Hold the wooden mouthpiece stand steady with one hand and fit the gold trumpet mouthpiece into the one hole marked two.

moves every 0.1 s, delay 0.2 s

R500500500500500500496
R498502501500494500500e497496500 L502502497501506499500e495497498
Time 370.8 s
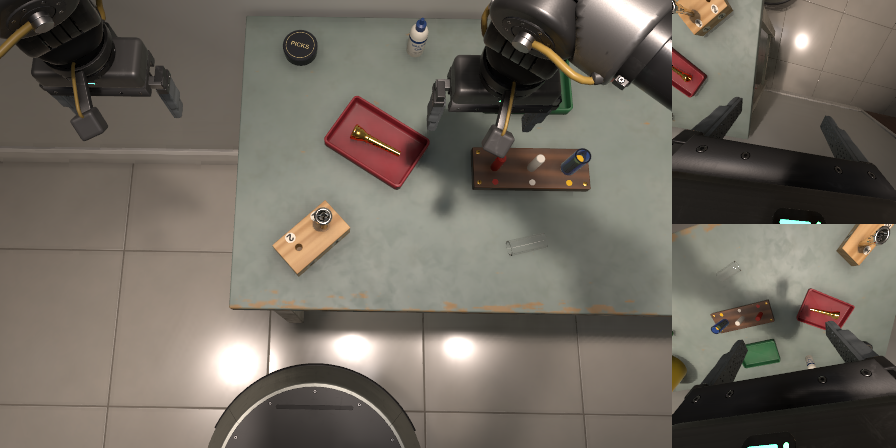C577 R546669323500600500400500501110e586591279 L436664325500600500400500501110e396587282

R495504502500484500491e493489500 L505507493503515497500e489492494
R492506503500473500500e487483500 L508511489506525495500e483487490
R490508504500466500494e484484501 L509514484508532494496e479491489
R489509505500461500500e484491503 L511515482509536495500e477499490
R488510505500460500494e485497504 L512516482510537495500e477507492
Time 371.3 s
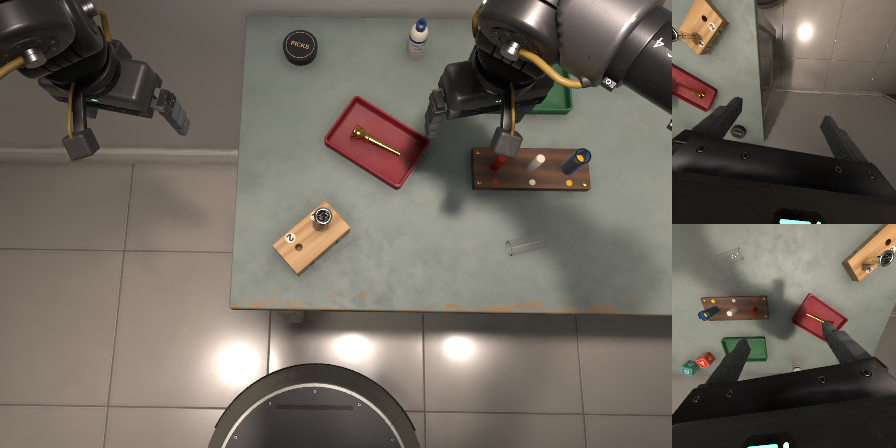C577 R544671324500600500405500469095e582585279 L439669322506600506405504532106e390584279

R489511506500460500500e486500504 L512517483512537496500e478509493
R489511506500460500494e485500504 L512516483513536497497
R489510506500460500500e484500504 L512515482513535498500
R489510505501461500494e484500504 L512515483514534498500
R489510505501460500500 L512516483515535499500
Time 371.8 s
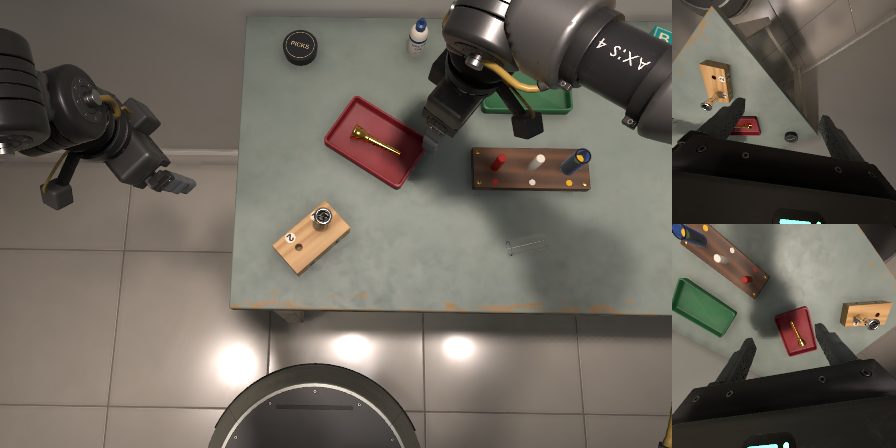C577 R538677327500600499448500415083e573585281 L445677313520596518444496583103e380587275

R489510505500460500494e488507504 L512516482517535501500
R489510506500460500500 L512515482518534502500
R489511505500461500495e488510505 L512515483518533502496
R489511505500461500500e488509504 L511515483519533503500
R489511505500461500494e488510504 L511515483520532504495
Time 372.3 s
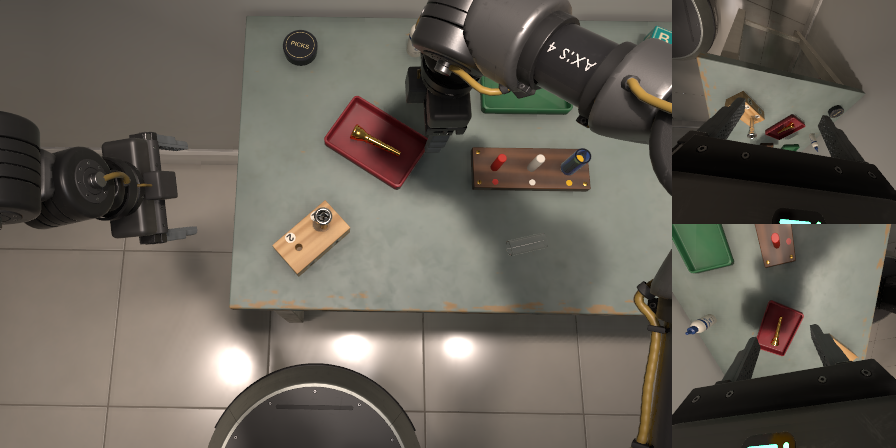C577 R532682330500600500516500401066e566588283 L452685304533590530501468595103e373596274

R489510505500460500500e487510504 L511515482521531505500
R489510506500460501494e488512504 L512515483522531505500
R488511506500459501500e487510503 L512516482523531506500
R489511505500460500494e487511503 L511515482524530507497
R488511505501460500500e485510503 L511514482525529508500
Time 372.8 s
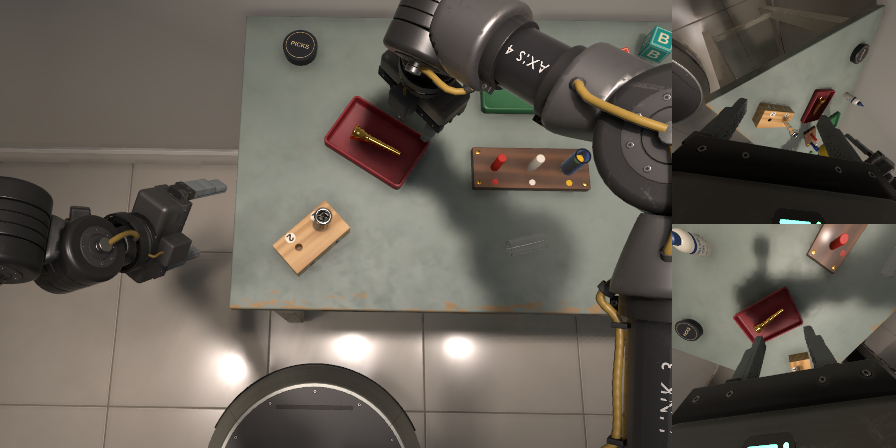C577 R527687332500600499571500430054e561592285 L457692296544581539546442567098e369607272

R487512506501461500494e485514503 L511514483525527508500
R487513506500462500500e484516503 L512514483526526508500
R489512506500463500500e485514502 L511514483526525508500
R490512505500463500495e485511501 L511514483526523509497
R492511504501463500500e489511501 L511514482527522509500
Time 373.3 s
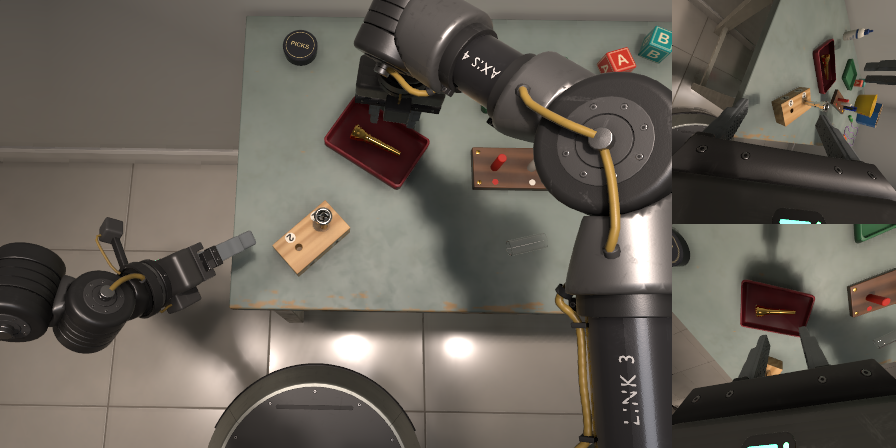C577 R520694335500600499600500498042e551600287 L463700286555568549577436502095e361634262

R493510503500463500500e490511501 L512515482527521510500e496556463
R496510502500463500500e493511500 L512516484529521511500e501553464
R496512502500461500500e494511500 L513516488531520512500e506548469
R498512502500460500500e497509500 L512513495532519512500e508538473
R499512500500462500497e497510500 L511511500530518512497
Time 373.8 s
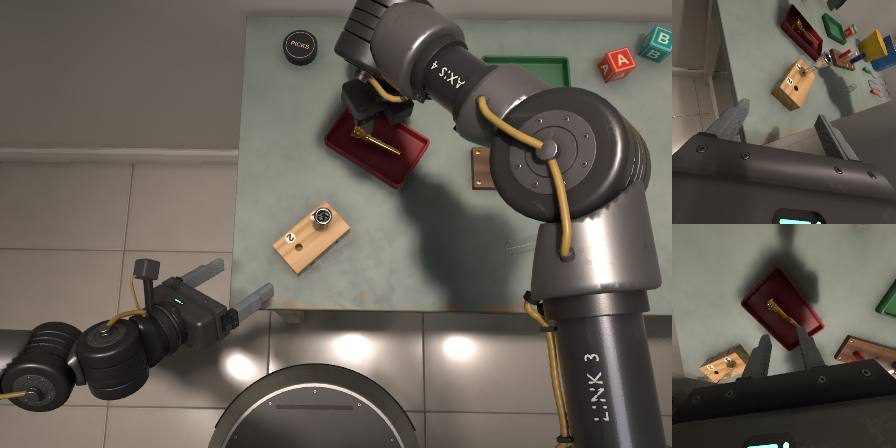C577 R517699337500600500584500554037e547604287 L468707279562556555578460453092e359656249

R500510500500470500497e499509501 L509509504525514510497
R500508500500480500497 L508506504517509507497
R501505500500489500500 L505504503509504503497
L502501502504502501500
hold
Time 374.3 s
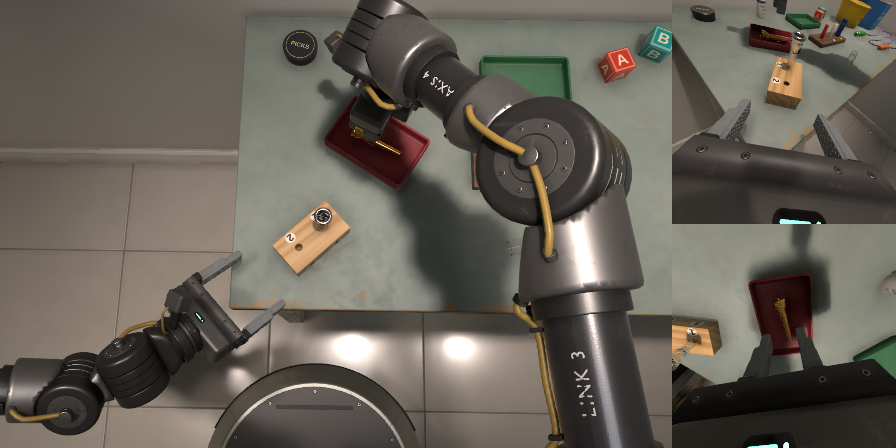C577 R517704337500600500544500590034e545609287 L473712279567543560567499426089e363670241

hold
hold
R500514500e498515499 L510506508
R500528500e495528498 L519512517
R500536499e492530498 L523514521
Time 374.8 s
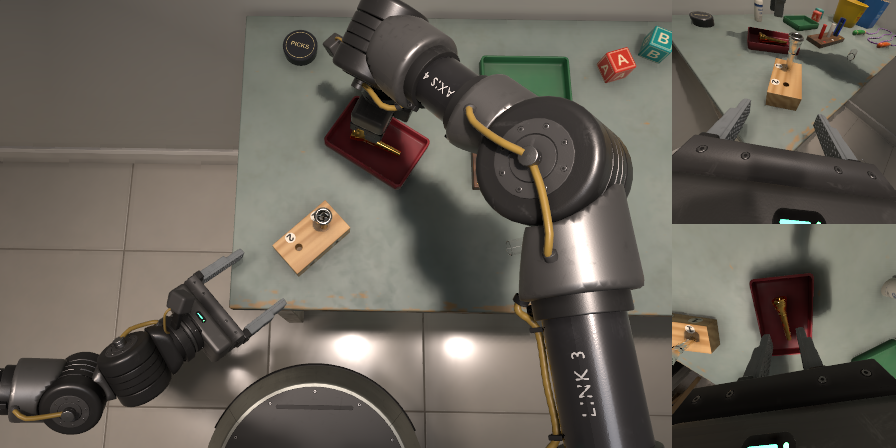C577 R517705337500600500544500590034e545611287 L474713280568542560566500425089e365670242

R500532501 L520513519
R500525500 L517511515
R499520499 L514508511
R500512500 L508505506
hold
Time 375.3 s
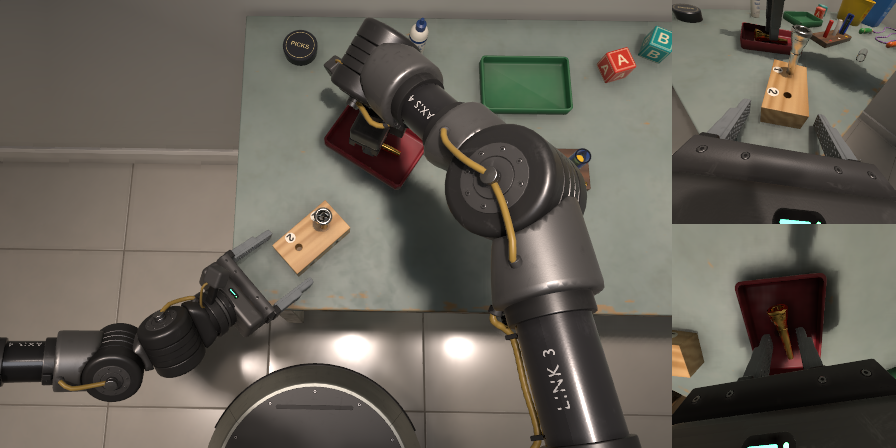C577 R517720337500600500544500590034e541623286 L484720289568542560566500425089e375673248

hold
R500499499500499500466 L500499500500500500460
L500499500500500500460
L500500500500500500460
L501500500500500500460
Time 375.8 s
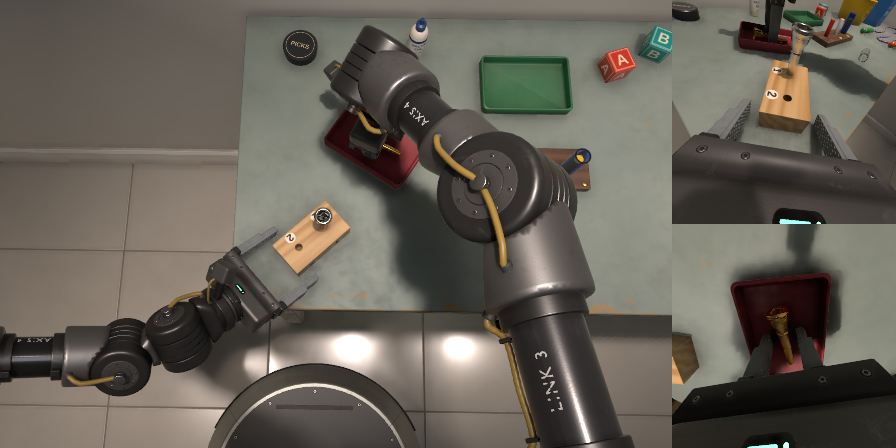C577 R517722337500600500543500590028e540624286 L485720290568542560566500425085e376673249

R500500500 L500500500500500500460
L500500500500500500460
R500498500 L500500500500500500490
R500489500 L500500500500500500490
R500479500 L500500500500500500490
R500472500
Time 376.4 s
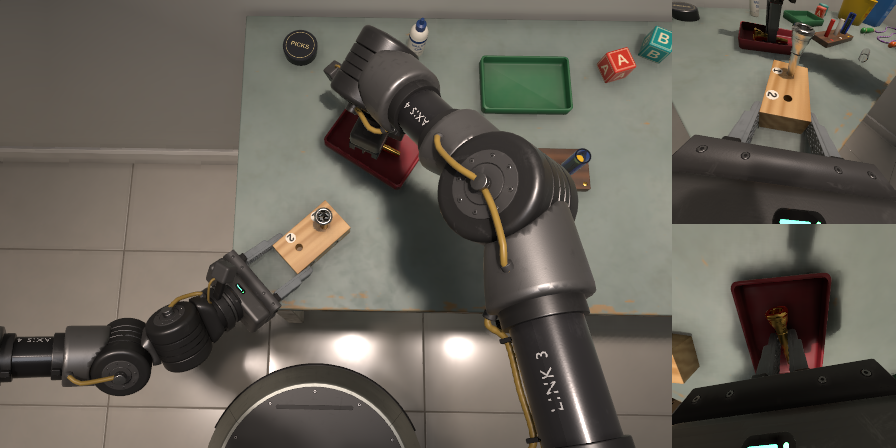C577 R517721337500600500543500590012e541623286 L485720290568542560566500425060e376673249

R500473499
R500482500
hold
hold
hold
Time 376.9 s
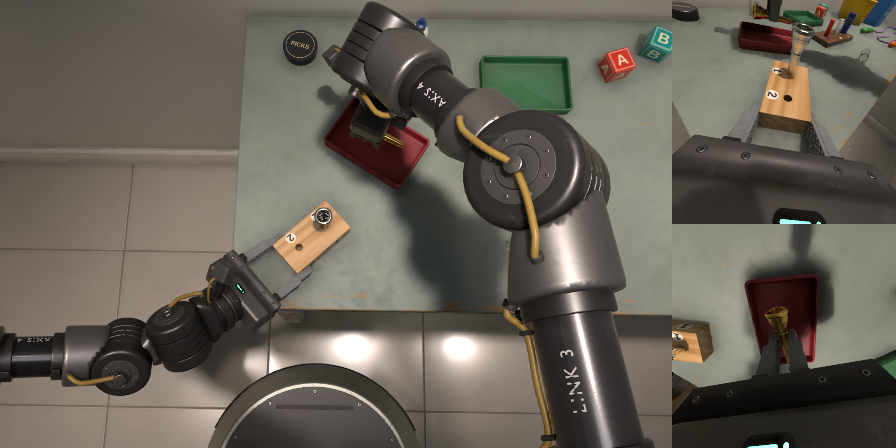C577 R517710337500600500543500590012e544615287 L485720290568542560566500425060e376673249

hold
R497485495504501507500
R493469491508501513500e564477501
R492456489510501517500
R491458487509501517500
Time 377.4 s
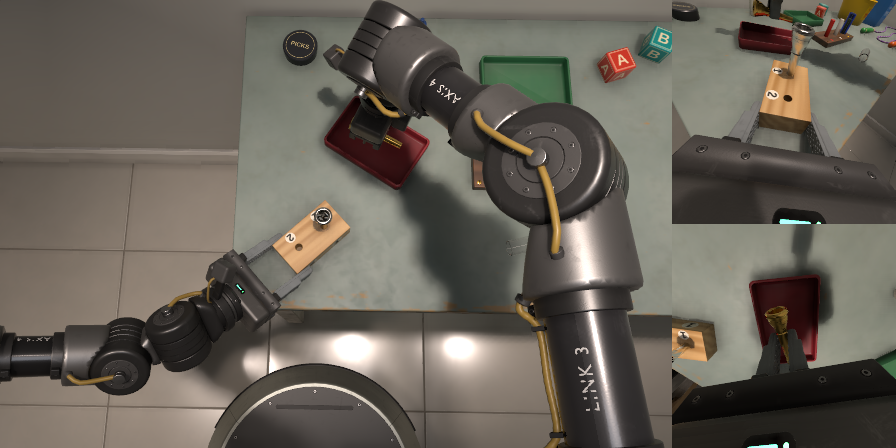C577 R515705335493600505544499590012e556610287 L485720290568542560566500425060e376673249

R488462483509501517500
R486468479509501517500
R485475473509501518500
R484481468509501518500
R483487464509501517500
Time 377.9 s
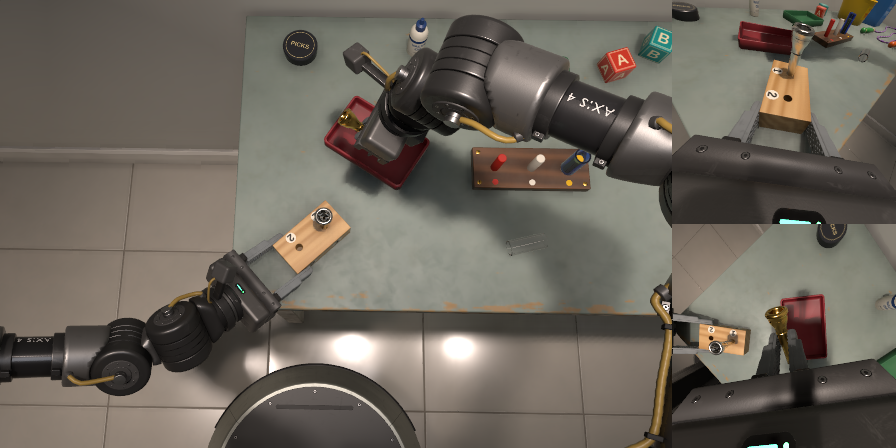C577 R510688326465591521546497589012e585605282 L485720290568542560566500425060e376673249

R482489463509500517500
R481490461509500517500
R482489462509501517500
R482490461509501517500e524529484
R483490462509500518500
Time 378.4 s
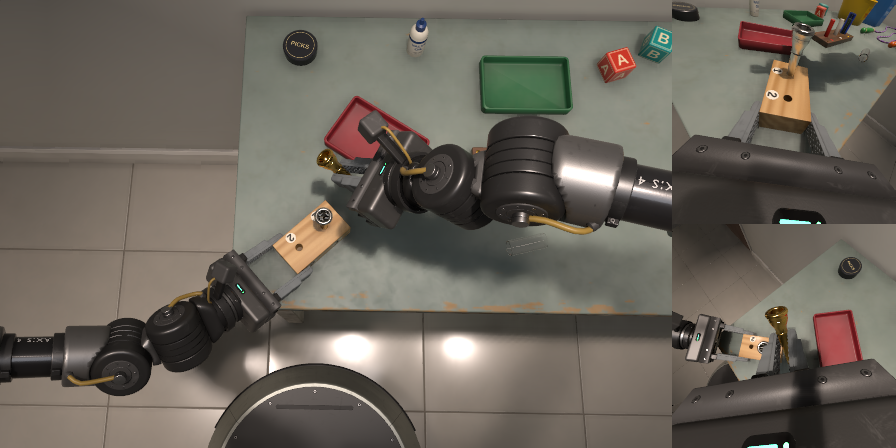C577 R502682309443575534548497588012e600613275 L485720290568542560566500425060e376673249

R483493465509500517500
R483497470509500517500
R484507478509500517500
R485516487509500518500
R487527498509500518500
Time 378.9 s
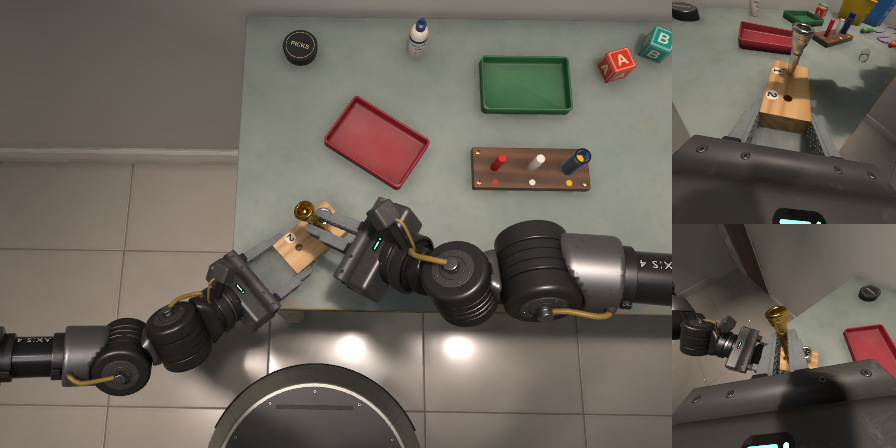C577 R493679292425549544550498587012e610633266 L485720290568542560566500425060e376673249

R488534504509501518500
R488537507510501517500
R490535506510501516500e480544476
R493530504507500511500
R497522501
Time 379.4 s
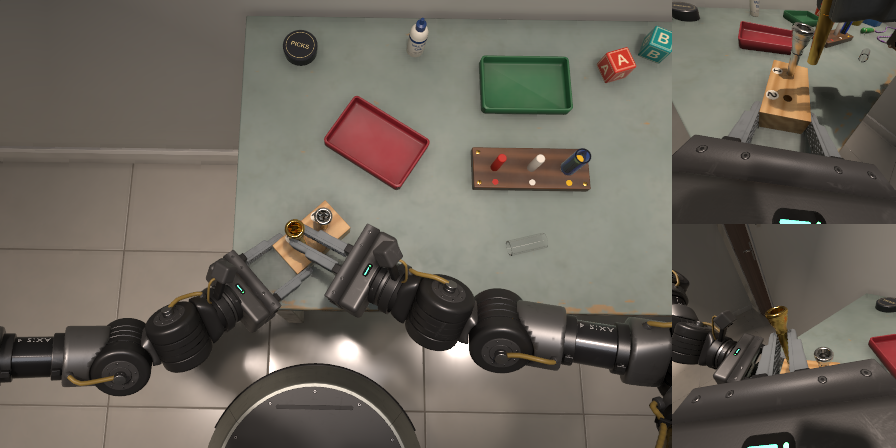C577 R486695292415515550551500586012e606669246 L485720290568542560566500425060e376673249

R499512500
R499505499
R499501500
hold
hold
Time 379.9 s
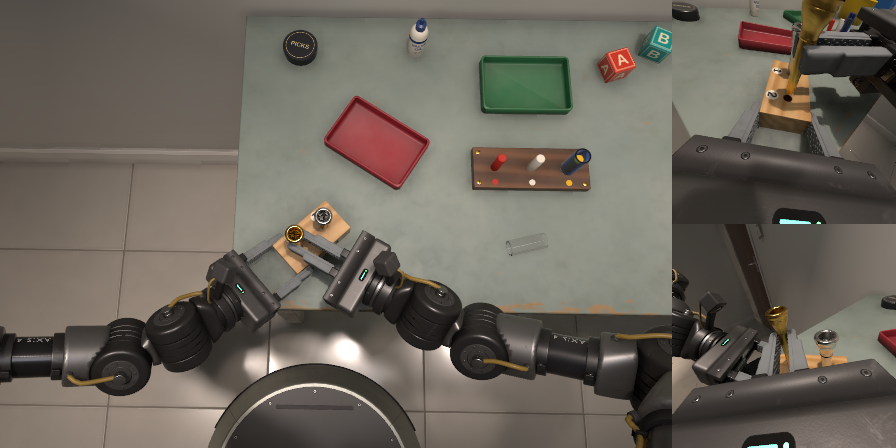C577 R485701292414510551551500586012e603673244 L485720290568542560566500425060e376673249

hold
R500501500
R500503500
R500505499
R500506499
R500507499
R500507500
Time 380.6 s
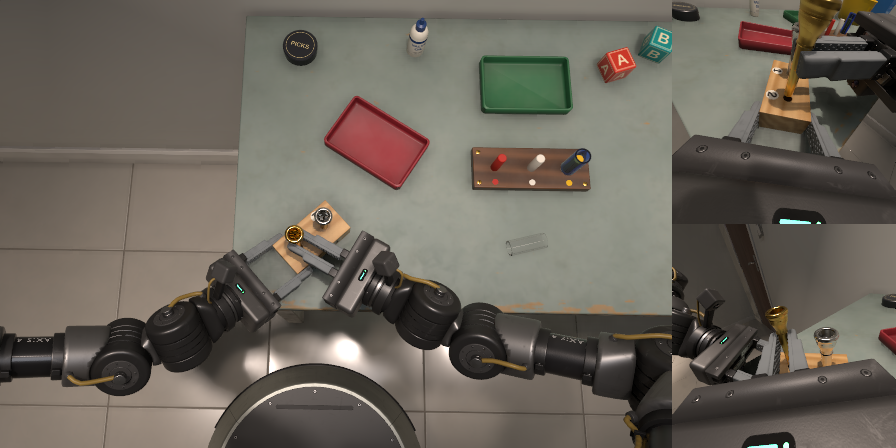C577 R485702292414510551551500586012e603674244 L485720290568542560566500425060e376673249

R500512500
R500517500
R500515500
R500510500
R500505500
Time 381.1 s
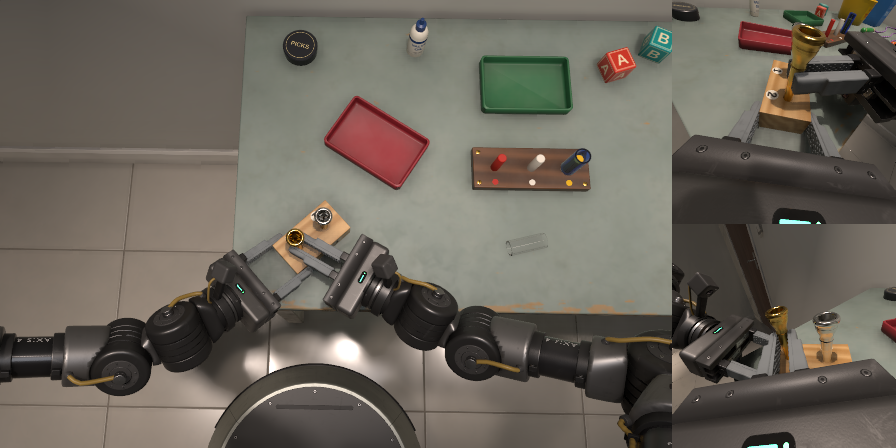C577 R486709292414510550551500586012e601677242 L485720290568542560566500425060e376673249

hold
hold
R500501500
R500500500499500499518
hold
hold
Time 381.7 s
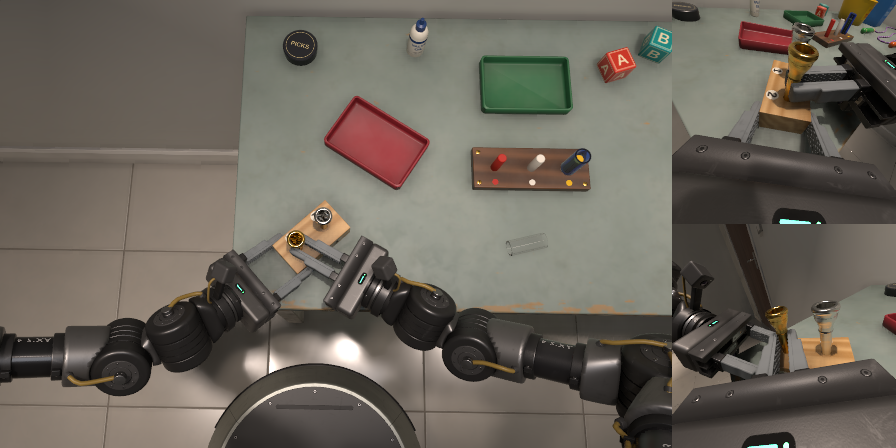C577 R485710292414510550551500586012e600677242 L485720290568542560567500425060e376673249

hold
hold
hold
R501499499
R509499494
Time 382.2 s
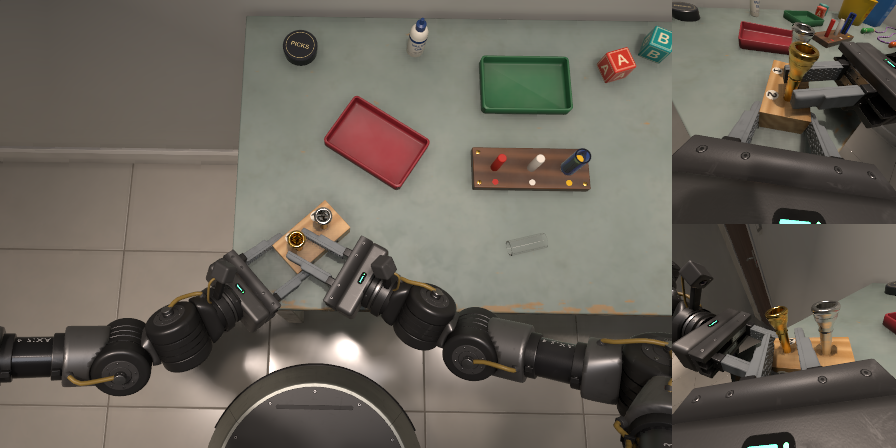C577 R485710292414510550551500586030e600677242 L485720290568542560567500425060e376673249

R518499489
R524495486
R524487486 L501500499500500500525
R523477486
R523470486e528478492
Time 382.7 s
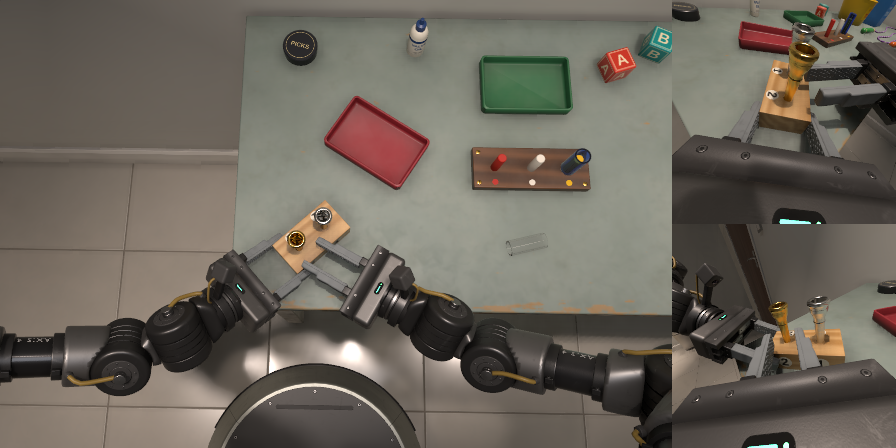C577 R493708288414510551551500586030e606675239 L485720290568542560567500425060e376673249

R524465486e528476491 L500500500
R523467487e526477490 L498499498
R514478491e517485493 L489492491
R505490496e506493498 L480484483
L478473482
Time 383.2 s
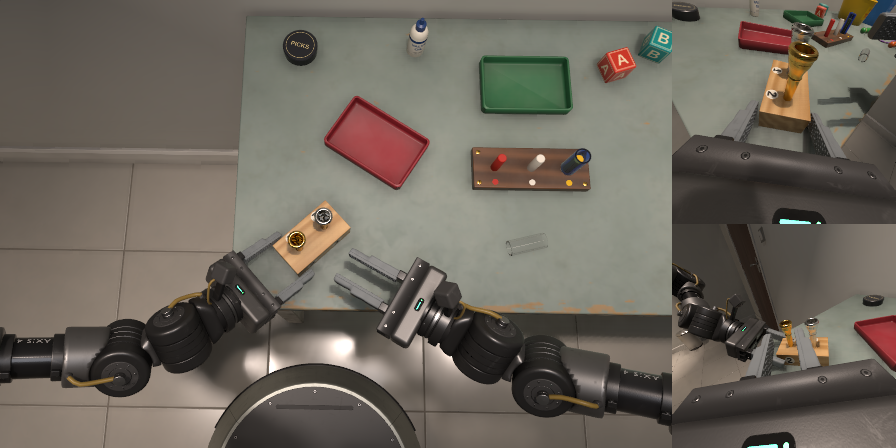C577 R505693281415511551551500586030e622663233 L484719289568542560566500425084e374673248

R499500500 L483463486
L488453490
L491450492e484478505
L495467495
L498486498
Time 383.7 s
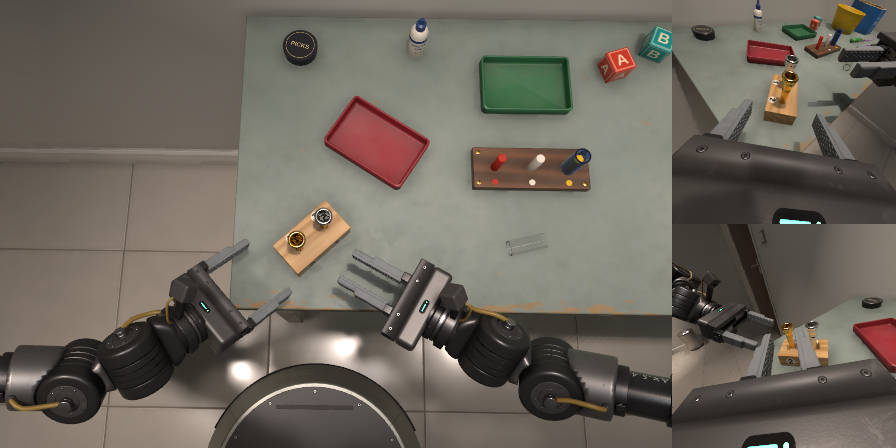C577 R505692281414510550551500586030e622663233 L475700281568542560567500425085e363665245

hold
hold
hold
hold
hold
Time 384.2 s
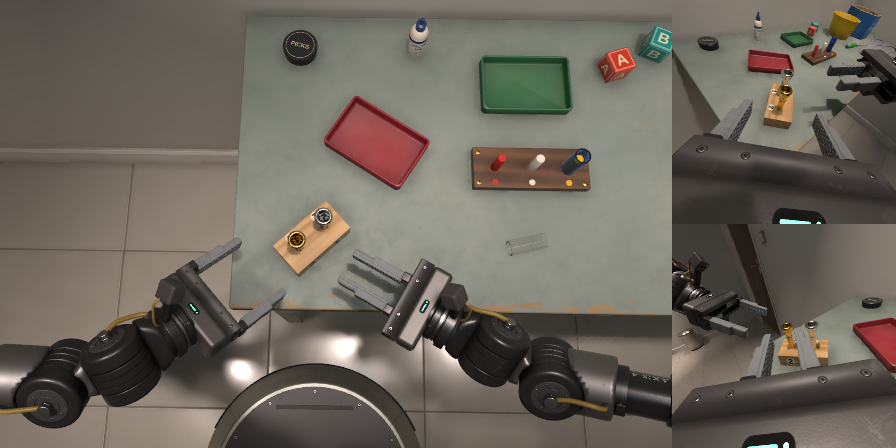C577 R505692281414510550551500586030e622663233 L475696281568542560566500425085e362663246

hold
hold
hold
hold
hold
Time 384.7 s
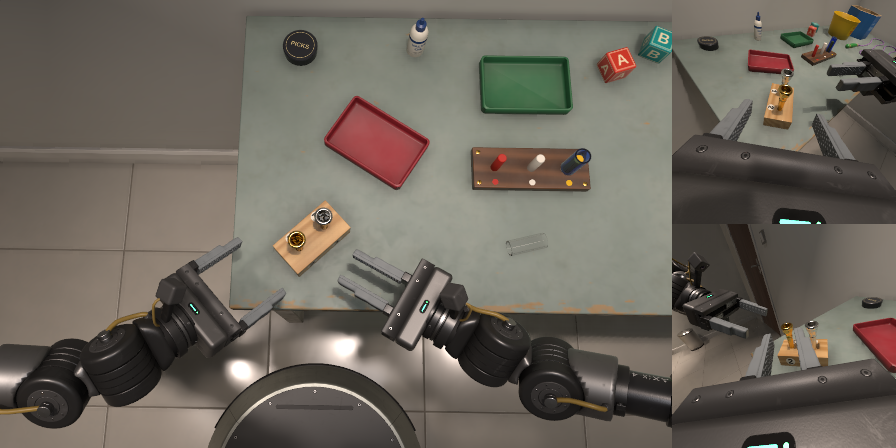C577 R505692281414510550551500586030e622663233 L475696281568542560566500425085e362663246

done
